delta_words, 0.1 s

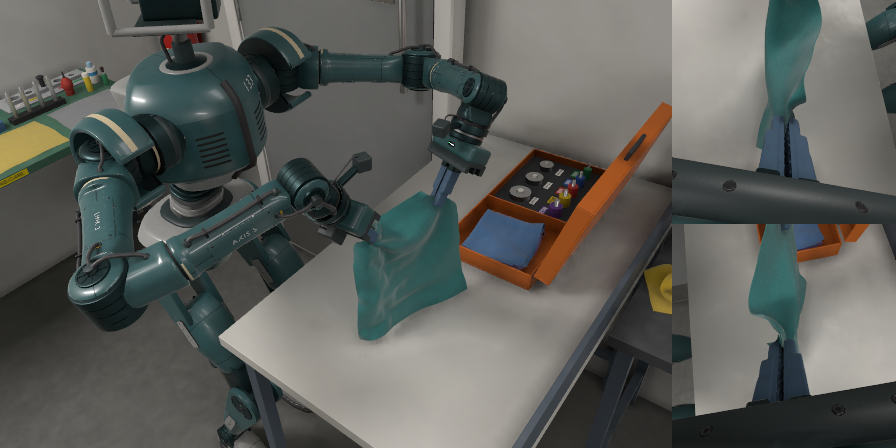R -1 631 760, 42 81 40, 76 -8 -64, 3. L 134 650 875, -42 86 -29, -47 6 88, 3. Base. Camera 879, -6 62 78, 100 9 0

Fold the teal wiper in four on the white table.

R right 10 up 14 near 8 tipaway 2 open 3 L right 7 up 18 away 3 tipnear 1 ccw 7 tipleft 4 open 3 B500500500
